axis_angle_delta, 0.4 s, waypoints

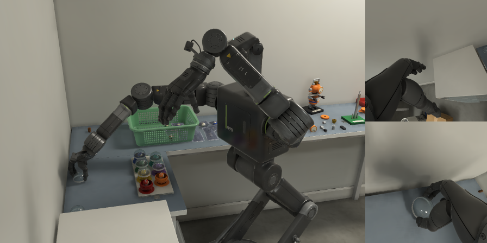R 628 -409 20, 0 0 -100, 41 -91 0, 49, tips 15 15 124, 24 79 125, 6 79 125, -10 40 64, -21 39 57. L 484 198 516, 0 0 -100, -100 0 0, 96, tips 15 12 123, 21 -106 124, 4 -106 125, -13 -107 122, -28 -104 102. Base. Camera 1013 1034 952, -49 -76 -42, -84 54 0

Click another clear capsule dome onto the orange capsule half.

right position: -1.7 1.3 6.6; gripper: 3.2; thumb: 0.3 3.5 -1.0; index: -0.2 -2.0 -0.4; middle: 0.0 -1.9 -0.5; ring: 0.0 0.0 -0.4; little: 0.0 0.0 -0.3
left position: 0.0 0.0 0.0; rotation: 0.96 0.01 -0.27 0.2
base: 0.0 0.0 0.0
